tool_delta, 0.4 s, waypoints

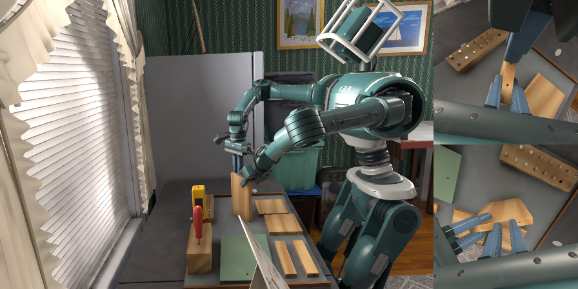R 69 396 1198, 0 100 -1, -58 1 82, 15. L 94 440 1164, -37 71 60, 85 0 53, 15. Base. Camera 1351, -1 23 97, 100 4 0

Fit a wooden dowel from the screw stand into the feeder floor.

R502501504500500500501 L499498502500500500523 B500500500
